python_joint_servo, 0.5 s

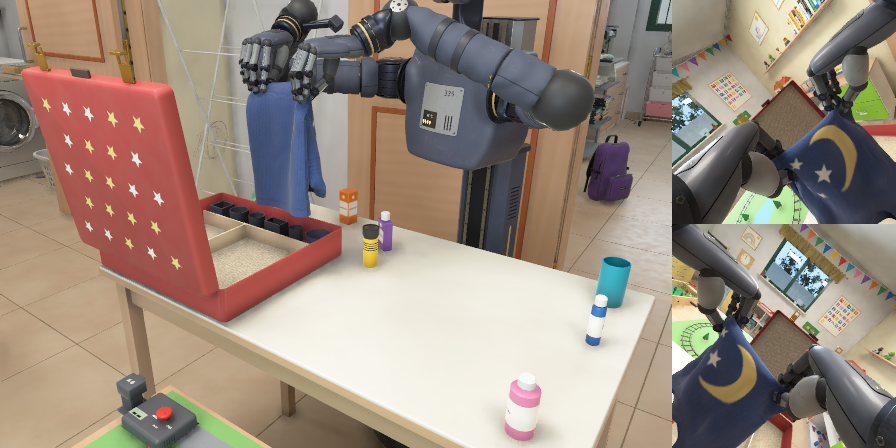R joints 91 37 -58 111 56 -76 46, 577 -62 366, 40 18 -90, 81 38 44, 1, tips 15 36 124, 21 53 126, 4 51 128, -13 47 122, -27 49 109. L joints 101 42 -71 111 61 -68 50, 576 70 367, 40 -19 -90, -81 38 -44, 0, tips 16 -34 124, 22 -51 126, 3 -46 125, -12 -47 122, -28 -49 109. Torso joints 584. Base. Camera 1138 906 533, -56 -73 -38, -79 61 0
right.servo_j([1.584, 0.643, -1.015, 1.936, 0.981, -1.323, 0.794])
right.gripper.move(0.001)
right.move_thumb(0.015, 0.036, 0.124)
right.move_index(0.021, 0.053, 0.126)
right.move_middle(0.004, 0.051, 0.128)
right.move_ring(-0.013, 0.047, 0.122)
right.move_little(-0.027, 0.049, 0.109)
left.servo_j([1.764, 0.728, -1.242, 1.943, 1.065, -1.180, 0.877])
left.gripper.move(0.000)
left.move_thumb(0.016, -0.034, 0.124)
left.move_index(0.022, -0.051, 0.126)
left.move_middle(0.003, -0.046, 0.125)
left.move_ring(-0.012, -0.047, 0.122)
left.move_little(-0.028, -0.049, 0.109)
torso.move(0.584)
base.move(0.000, 0.000, 0.000)

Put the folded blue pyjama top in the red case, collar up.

right.servo_j([1.583, 0.649, -1.012, 1.940, 0.984, -1.323, 0.792])
right.gripper.move(0.000)
right.move_thumb(0.021, 0.074, 0.104)
right.move_index(0.019, 0.027, 0.114)
right.move_middle(0.006, 0.036, 0.118)
left.servo_j([1.765, 0.724, -1.243, 1.944, 1.062, -1.183, 0.880])
left.move_thumb(0.020, -0.070, 0.106)
left.move_index(0.018, -0.027, 0.114)
left.move_middle(0.005, -0.037, 0.119)
left.move_ring(-0.013, -0.047, 0.122)
left.move_little(-0.027, -0.049, 0.109)
base.move(0.001, 0.000, 0.041)
